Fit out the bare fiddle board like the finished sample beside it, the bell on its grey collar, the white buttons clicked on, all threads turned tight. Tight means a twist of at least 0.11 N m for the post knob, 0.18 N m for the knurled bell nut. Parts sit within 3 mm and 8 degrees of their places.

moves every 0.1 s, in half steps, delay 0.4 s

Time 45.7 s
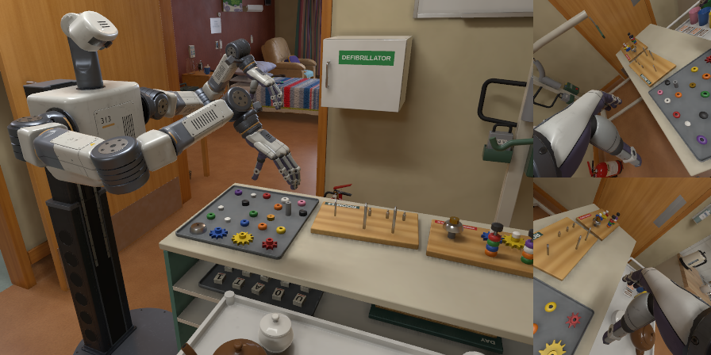C523 R505602485500600500591500459096t515488623i521606624m504606625r487607622l472604602e423572438 L498579610500600500409500541096t515512623i521394624m504394625r487393622l472396602e433586664

hold
R500496500 L500496500
R500484500e500482500 L500482500e500482500
R500466500e500464500 L500466500e500466500
R500450500e500452500 L500450500e500452500
R499442499e501450501 L497444500e503446500
R500446500e500452500 L500448500e501448501
R500460500e500460500 L500460500e500460500
R500464500e500460500 L500462500e500462500
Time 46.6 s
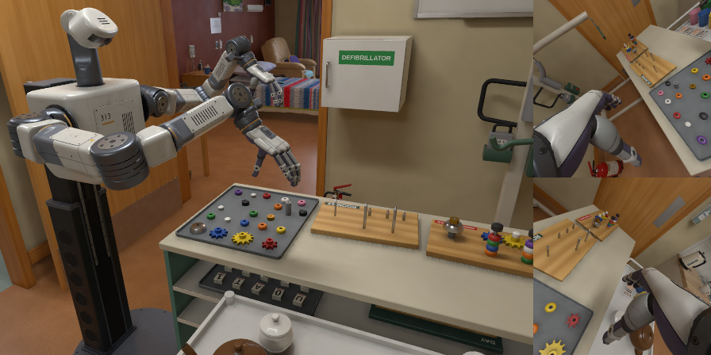C523 R505598485500600500591500459096t515488623i521606624m504606625r487607622l472604602e423568438 L498576610500600500409500541096t515512623i521394624m504394625r487393622l472396602e434582664

R500460500e500460500 L500460500e500460500
R500460500e500462500 L500462500e500462500
R500468500e500466500 L500468500e499466499
R500480500e499472499 L500478500e496476499
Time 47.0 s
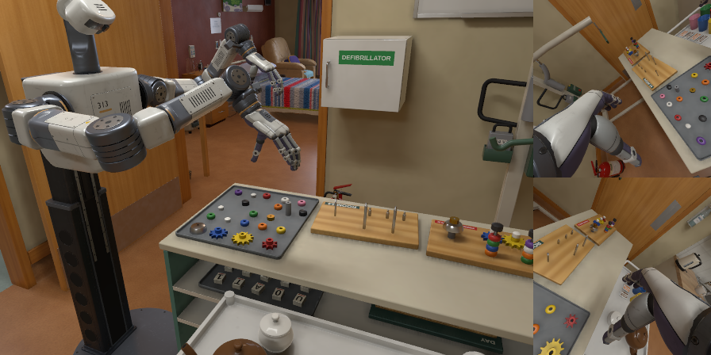C523 R504588485500600500591500459096t515488623i521606624m504606625r487607622l472604602e424559438 L497566610500600500409500541096t515512623i521394624m504394625r487393622l472396602e434572664

hold
hold
hold
hold
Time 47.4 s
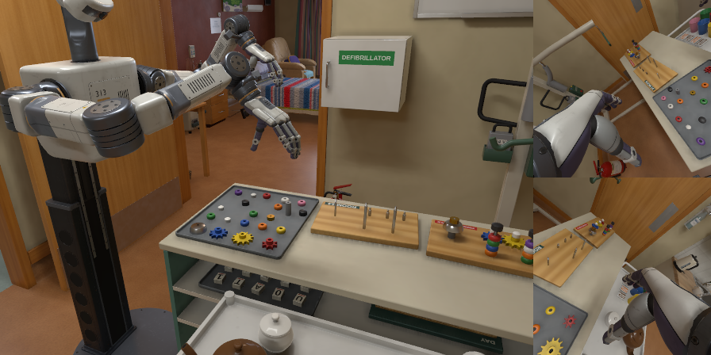C523 R505580485500600500591500459096t515488623i521606624m504606625r487607622l472604602e424551438 L497558610500600500409500541096t515512623i521394624m504394625r487393622l472396602e434565664

hold
R500498500
B500505500
B500515500
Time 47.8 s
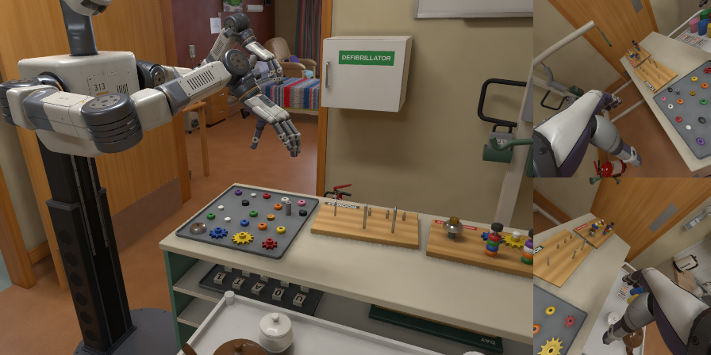C523 R505580485500600500591500459096t515488623i521606624m504606625r487607622l472604602e423549437 L498557610500600500409500541096t515512623i521394624m504394625r487393622l472396602e433564664

B500527500
B500538501
B501547501
B501555501
B500562500
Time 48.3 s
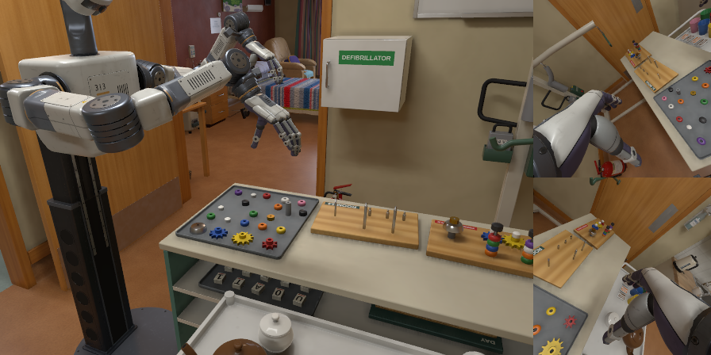C523 R505579486500600501591500459096t515488623i521606624m504606625r487607622l472604602e424549440 L498556611500600501409500541096t515512623i521394624m504394625r487393622l472396602e434563666

B500566500
B501569501
B501569501
B501569501
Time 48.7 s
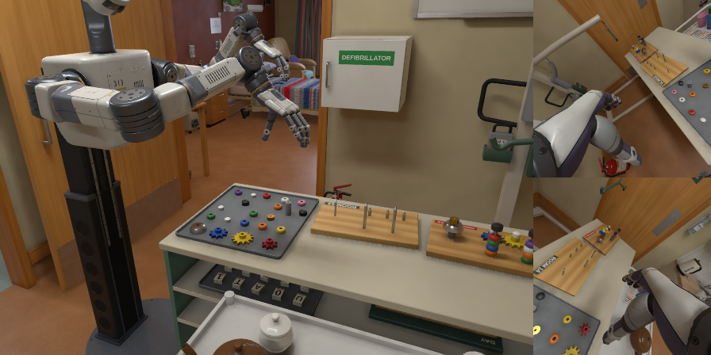C523 R513579504500600500591500460096t515488623i521606624m504606625r487607622l472604602e432549457 L506557629500600500409500541096t515512623i521394624m504394625r487393622l472396602e442563683

B501567501
B500561501
B500555500
B501547500
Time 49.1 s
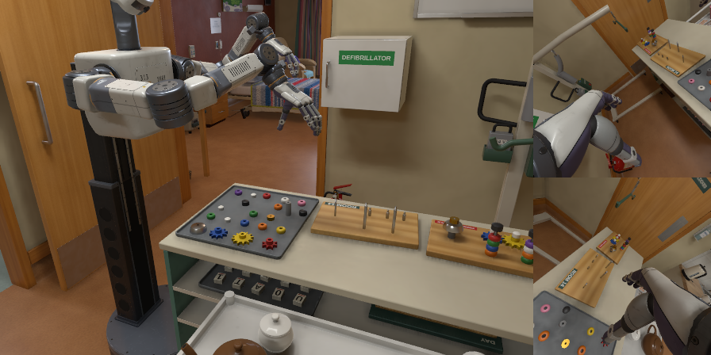C523 R525579530500600500592500460096t515488623i521606624m504606625r487607622l472604602e444549482 L517557655500600500409500540096t515512623i521394624m504394625r487393622l472396602e453563709

B501538501
B500527501
B500516500
B500506499
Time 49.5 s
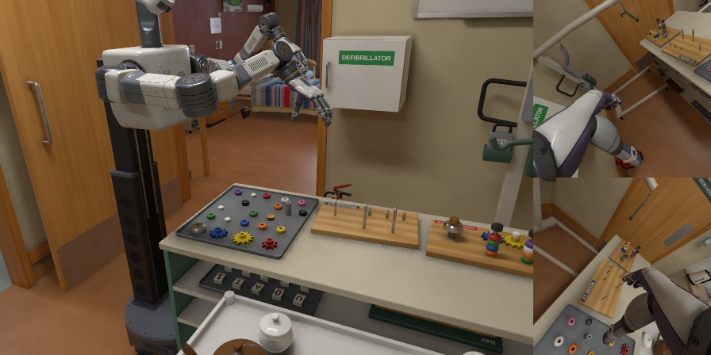C523 R536579555500600500592500460096t515488623i521606624m504606625r487607622l472604602e455549506 L528557680500600500408500540096t515512623i521394624m504394625r487393622l472396602e463563733

B500500494
B500499485
B500500475
B500501465
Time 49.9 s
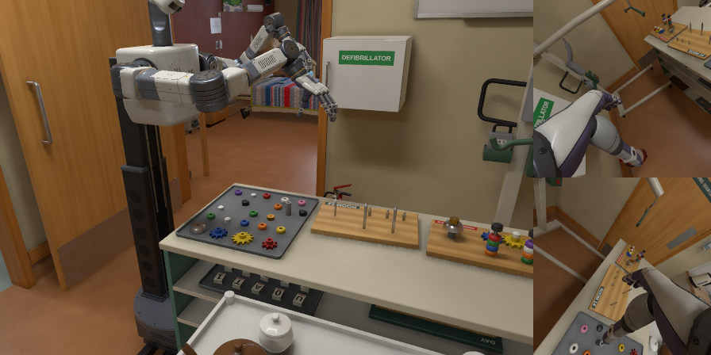C523 R542580567500600500592500460096t515488623i521606624m504606625r487607622l472604602e460549518 L534557692500600500408500540096t515512623i521394624m504394625r487393622l472396602e469563745

B500501456
B500501448
B500500440
B500500434
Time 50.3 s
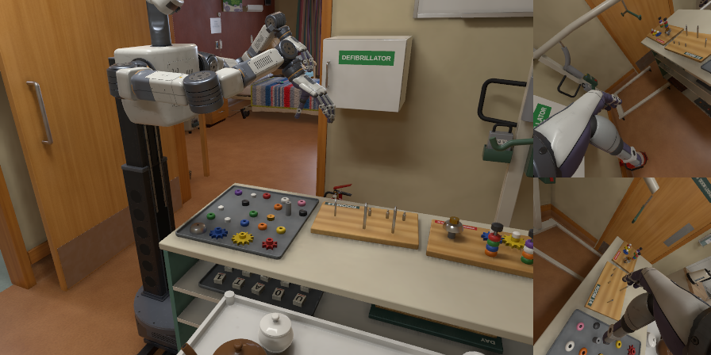C523 R539579560500600500590500456096t515488623i521606624m504606625r487607622l472604602e456549515 L536557685500600500410500544096t515512623i521394624m504394625r487393622l472396602e473563742

B500500428
B500500424
B500500419
B500500416
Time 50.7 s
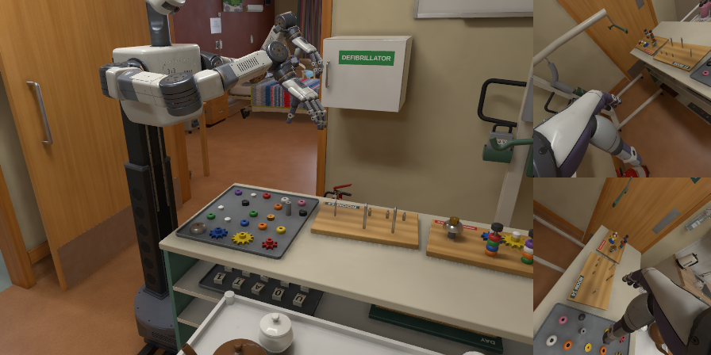C523 R528579541500600500583500444096t515488623i521606624m504606625r487607622l472604602e440549508 L543557665500600500417500556096t515512623i521394624m504394625r487393622l472396602e490563730

B500500414
L499500499 B500500415
B500500417
B500500418
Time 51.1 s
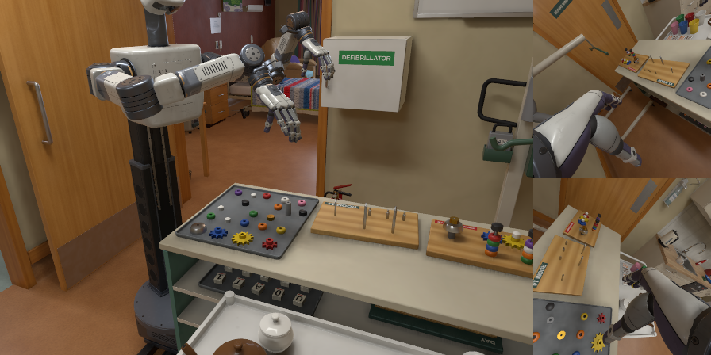C523 R507579514500600500569500427096t515488623i521606624m504606625r487607622l472604602e414549501 L549557632500600500431500573096t515512623i521394624m504394625r487393622l472396602e510563707

B500500420
B500500425
B500500430
B500500436
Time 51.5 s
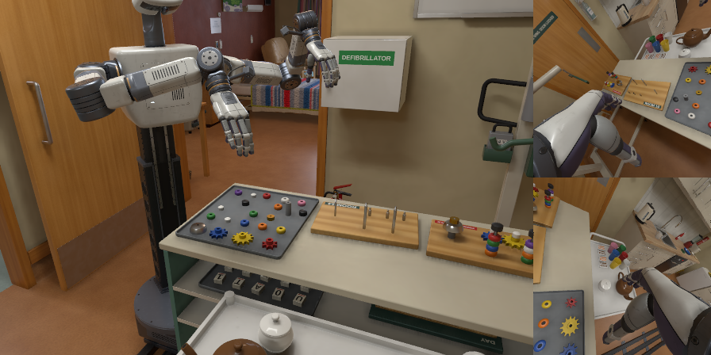C523 R477580490500600500549500413096t515488623i521606624m504606625r487607622l472604602e383549501 L546557594500600500451500587096t515512623i521394624m504394625r487393622l472396602e527563676

B500500444
B500500452
B500500461
B500500471
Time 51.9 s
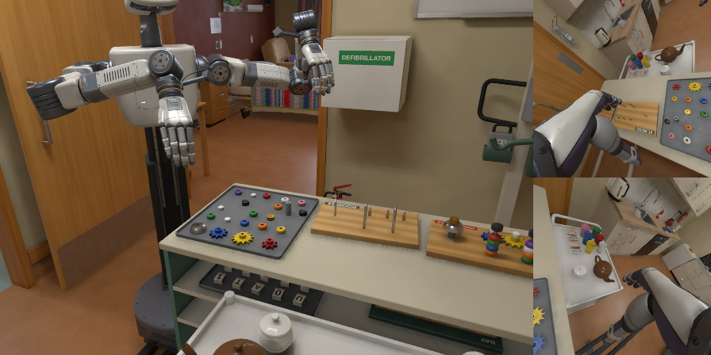C523 R445580475500600500528500404096t515488623i521606624m504606625r487607622l472604602e357549506 L536557562500600500472500596096t515512623i521394624m504394625r487393622l472396602e536563646

B500500480
B500500489
hold
hold
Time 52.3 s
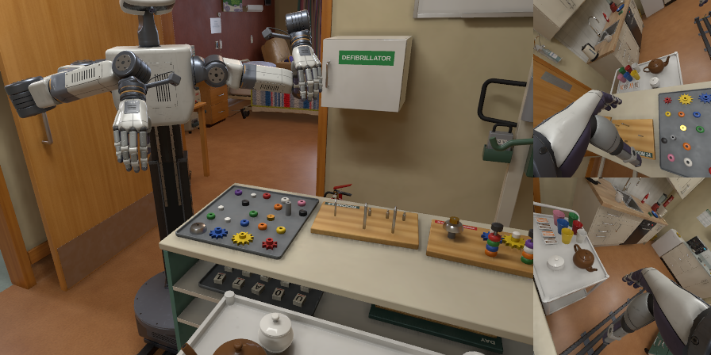C523 R423579470500600500514500401096t515488623i521606624m504606625r487607622l472604602e340549513 L525557542500600500486500599096t515512623i521394624m504394625r487393622l472396602e537563626

hold
hold
Li501500500r500511501l500502501
Li502500500m501500500r500542494l502524507
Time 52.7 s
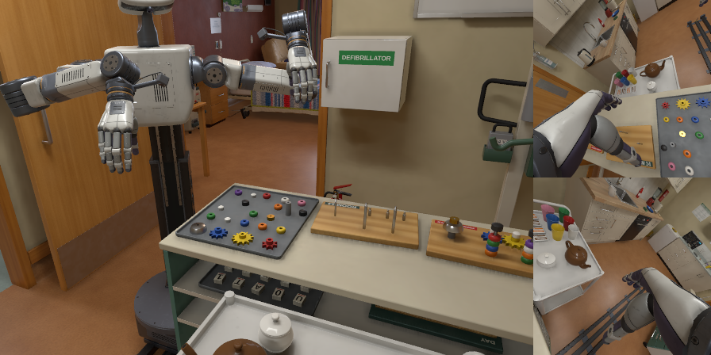C523 R417579469500600500510500401096t515488623i521606624m504606625r487607622l472604602e336549516 L522557537500600500490500599096t515512623i521394624m504394625r487393622l472396602e537563620

Lm502500500r502564467l506554496
Li502500500r503552448l507562468
Lr502523454l504539454
Lr501504475l502512462
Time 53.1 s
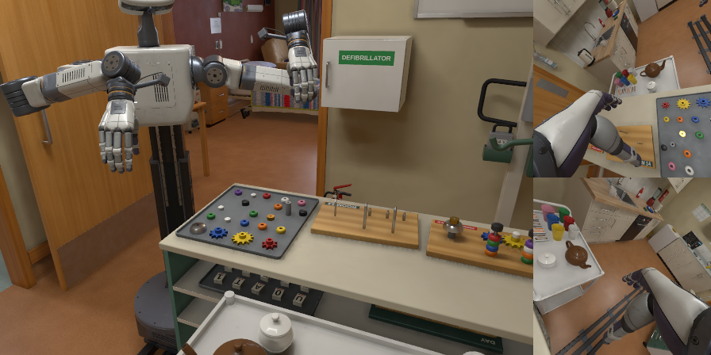C523 R418579469500600500511500401096t515488623i521606624m504606625r487607622l472604602e336549516 L522557538500600500490500599096t515512623i521394624m504394625r487395622l472396602e537563620

hold
Lr500500498
L500504500r500500498l500500498
L503518500503506500500
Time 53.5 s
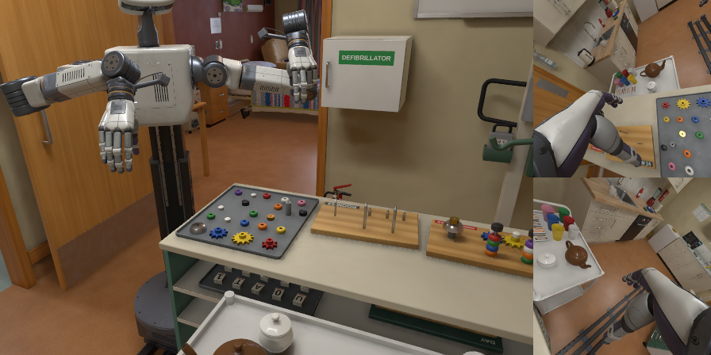C523 R418579469500600500511500401096t515488623i521606624m504606625r487607622l472604602e336549516 L522557538500600500490500599096t515512623i524395624m506394625r490460575l478462577e537563620

L507544501503512500500
L511572502504520501500
L509598505504528501500
L506618508504534501500
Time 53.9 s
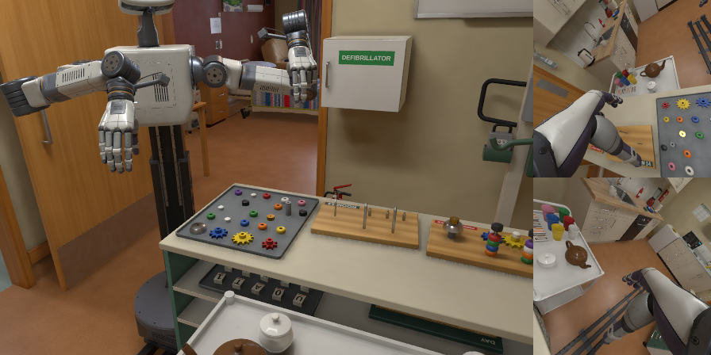C523 R418579469500600500511500401096t515488623i521606624m504606625r487607622l472604602e336549516 L522557538500600500490500599096t515512623i524395624m506394625r490460567l479461561e537564620

L499632513503538500500
L489638517500538500500e445600530
L479638519499538501500e438598532
L474624519496536502500e436586531
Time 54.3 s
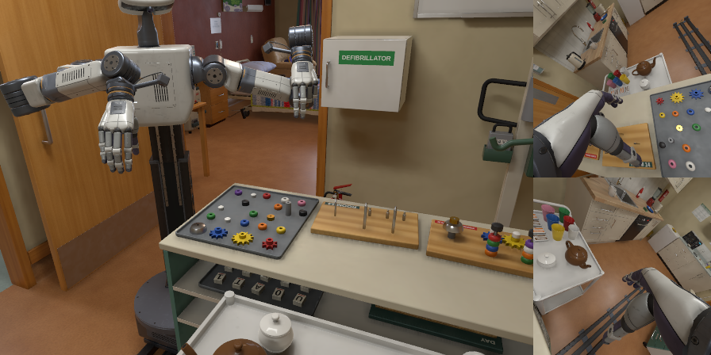C523 R418579469500600500511500401096t515488623i521606624m504606625r487607622l472604602e336549516 L524570538500600503503497600096t515512623i524395624m506394625r490460566l478461560e534574623

L471608519496532502500e440568529
L472586518494524500500e447554525
L478560512496516499500e461536518
L488532508497510500500e478518509
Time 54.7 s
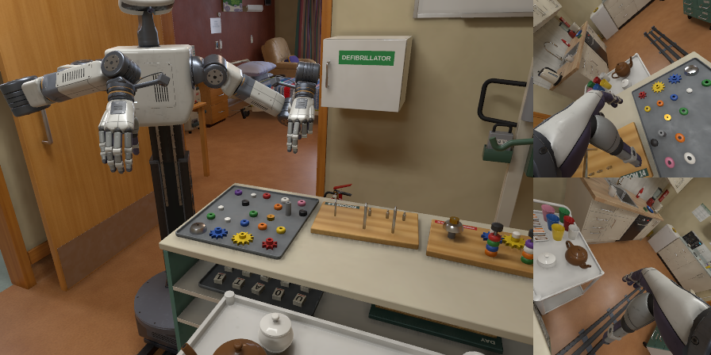C523 R418579469500600500511500401096t515488623i521606624m504606625r487607622l472604602e336549516 L522598541500600503529497596096t515512623i524395624m506394625r490460566l478461560e524594629

L496512502
L500502500500500500500
hold
hold
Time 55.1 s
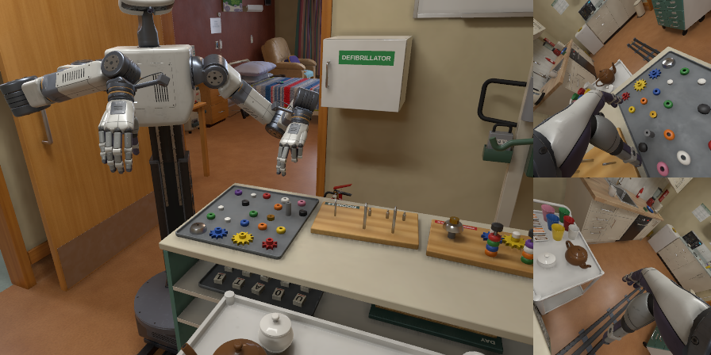C523 R418579469500600500510500401096t515488623i521606624m504606625r487607622l472604602e336549516 L517616545500600500546500589096t515512623i524395624m506394625r490460566l478461560e513605634

L500526500t500498501i500503501m500502500
L503556500t500488501i500515501m500512500
L503582500t500489501
L504586498t500486501i500511500m500512500
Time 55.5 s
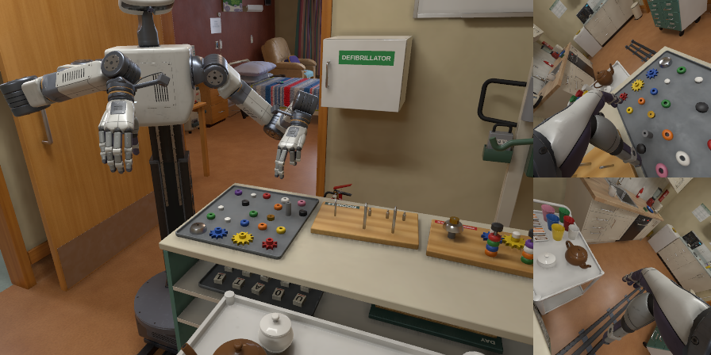C523 R418579469500600500511500401096t515488623i521606624m504606625r487607622l472604602e336549516 L516618545500600500547500588096t515512623i524395624m506394625r490460566l478461560e512606635

L503578497t500488500i500510500m500512500
L503560500t500488500i500511500m500512500
L501534501t500488500i500511500m500512500
L500514500t500489500i500511500m500512500
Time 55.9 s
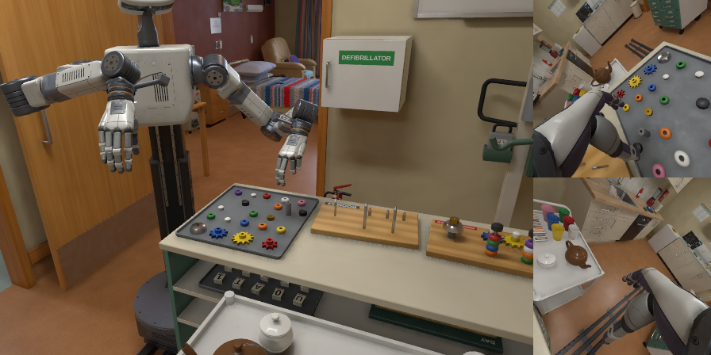C523 R418579469500600500511500401096t515488623i521606624m504606625r487607622l472604602e336549516 L517627545500600500547500588082t515503624i524408626m506403625r490460566l478461560e508608637

Lt500490500i500507500m500512500
Lt500491500i500506500m500505500
Lt500498500i500504500m500505500
Lt500497500
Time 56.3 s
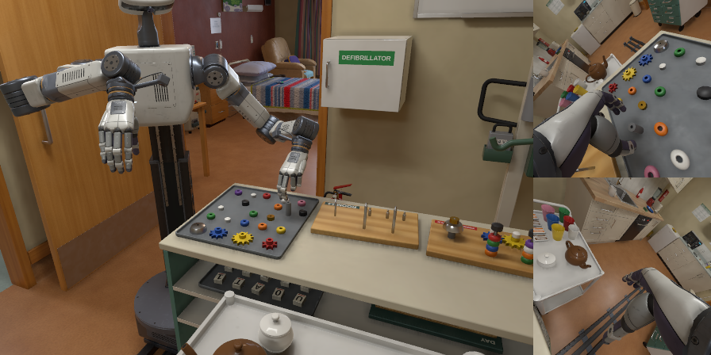C523 R418579469500600500510500401096t515488623i521606624m504606625r487607622l472604602e336549516 L517640545500600500547500588056t515489625i524420626m506417625r490460566l478461560e504611638

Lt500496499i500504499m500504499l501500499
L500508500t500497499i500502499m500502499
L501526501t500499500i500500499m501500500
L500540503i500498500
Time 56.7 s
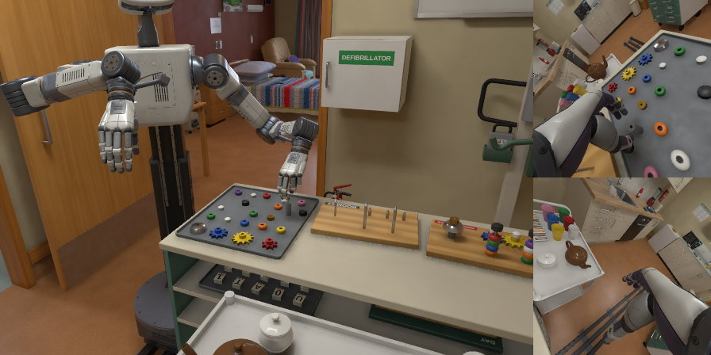C523 R418579469500600500510500401096t515488623i521606624m504606625r487607622l472604602e336549516 L517640545500600500547500588036t515479625i524428626m506427625r490460566l478461560e504611638

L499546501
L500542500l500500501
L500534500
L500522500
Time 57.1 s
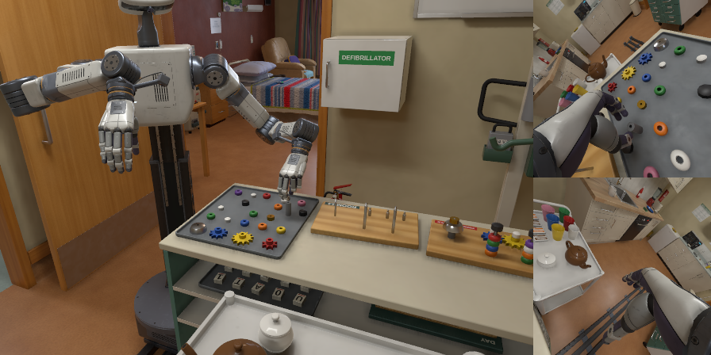C523 R418579469500600500510500401096t515488623i521606624m504606625r487607622l472604602e336549516 L517642545500600500547500588030t515476624i524431625m506431625r490460566l479461559e504612638

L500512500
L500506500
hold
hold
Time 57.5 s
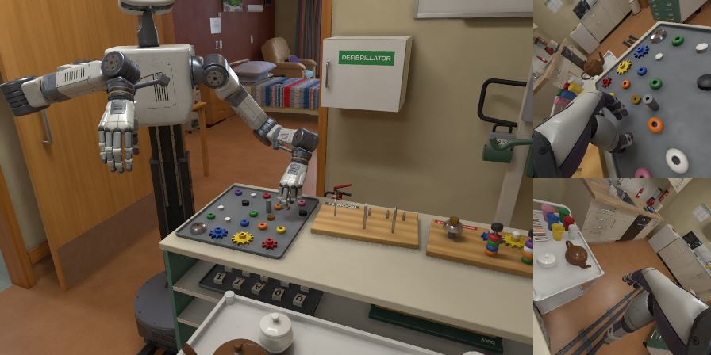C523 R418579469500600500510500401096t515488623i521606624m504606625r487607622l472604602e336549516 L517651545500600500547500588032t515477624i524429625m507430625r490460566l479461560e501614639

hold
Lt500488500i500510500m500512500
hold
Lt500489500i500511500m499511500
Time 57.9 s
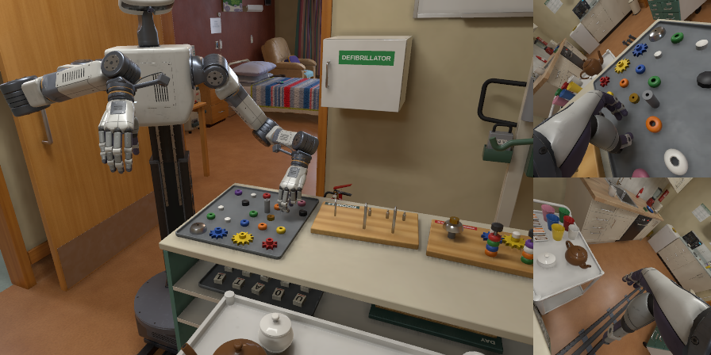C523 R418579469500600500511500401096t515488623i521606624m504606625r487607622l472604602e336549516 L517652545500600500547500588032t515477624i524429625m507430625r490460566l479461560e500614639

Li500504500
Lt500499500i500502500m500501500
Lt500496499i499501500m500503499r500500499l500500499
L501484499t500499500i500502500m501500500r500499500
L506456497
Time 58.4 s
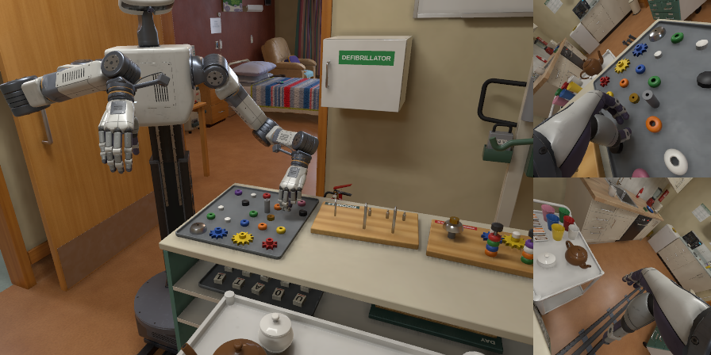C523 R418579469500600500511500401096t515488623i521606624m504606625r487607622l472604602e336549516 L517652545500600500547500588011t515466625i524439625m507441625r490460566l479461560e500614639

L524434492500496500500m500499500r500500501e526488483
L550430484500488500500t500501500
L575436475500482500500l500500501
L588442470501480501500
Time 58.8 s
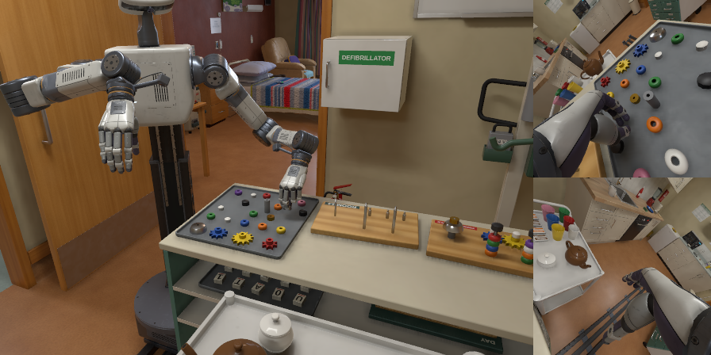C523 R418579469500600500510500401096t515488623i521606624m504606625r487607622l472604602e336549516 L517650545500600500547500588005t515463624i524442625m507444625r490460566l479461559e501614639

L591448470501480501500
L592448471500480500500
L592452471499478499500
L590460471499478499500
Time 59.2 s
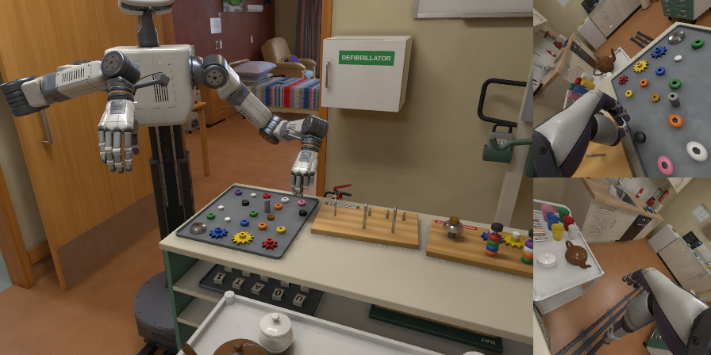C523 R417579469500600500510500401096t515488623i521606624m504606625r487607622l472604602e336549516 L529637541500600500539500592006t515464624i524443625m506443625r490460566l478461560e508610634

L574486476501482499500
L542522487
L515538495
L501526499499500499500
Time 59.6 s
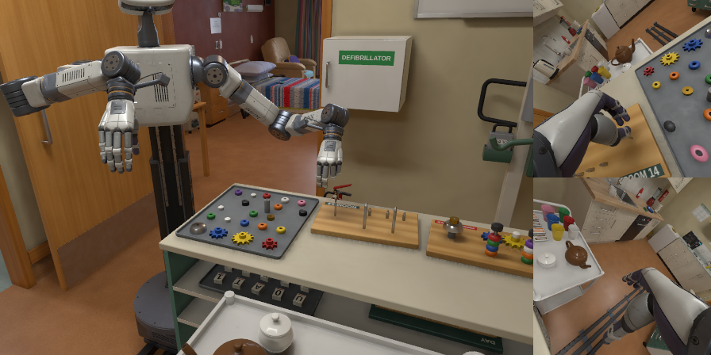C523 R418579469500600500510500401096t515488623i521606624m504606625r487607622l472604602e336549516 L547627535499600500525500597006t515464624i524443625m506443625r490460566l478461560e517604625

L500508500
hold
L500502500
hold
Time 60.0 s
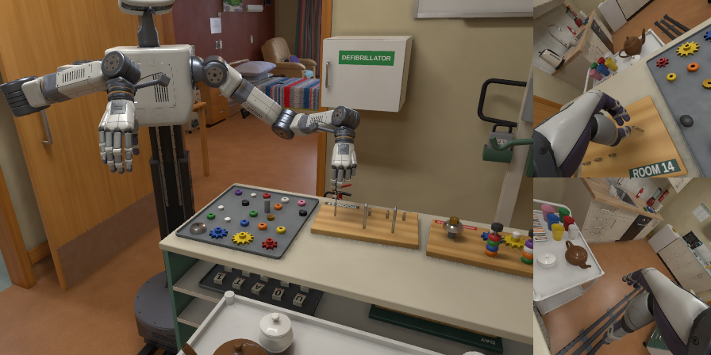C523 R418580469500600500511500401096t515488623i521606624m504606625r487607622l472604602e336549516 L555630532500600501520499598006t515464624i524443625m506443625r490460566l478461560e520601621

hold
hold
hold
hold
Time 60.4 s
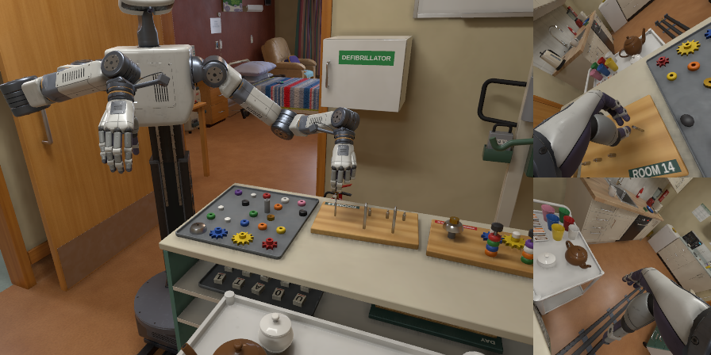C523 R418579469500600500511500401096t515488623i521606624m504606625r487607622l472604602e336549516 L555630533500600500519500598006t515464624i524443625m506443625r490460566l478461560e519602621

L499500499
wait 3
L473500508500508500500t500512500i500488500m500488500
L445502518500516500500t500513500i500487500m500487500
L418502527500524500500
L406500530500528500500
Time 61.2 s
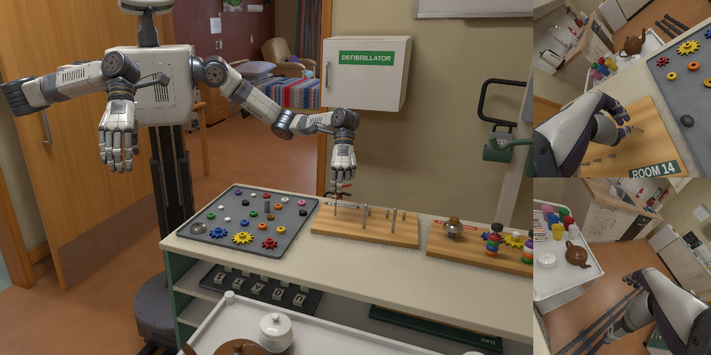C523 R418579469500600500511500401096t515488623i521606624m504606625r487607622l472604602e336549516 L555631532500600500520500598006t515464624i524443625m506443625r490460566l478461560e519602621

L402502532500530500500
L402502532501532501500
L402502532501532501500
L401502531500532503500
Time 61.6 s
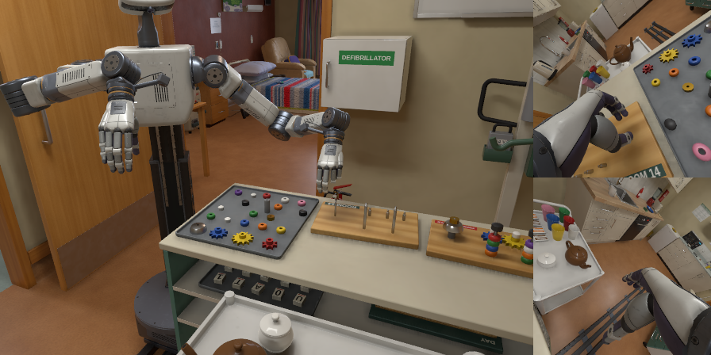C523 R418579469500600500511500401096t515488623i521606624m504606625r487607622l472604602e336549516 L543631536500600500531500595031t515476624i524430625m506431625r490460566l478461560e517604625

L401502531499530501500
L403504530500530500500
L410512529501528501500e475512521
L420524524501526501500
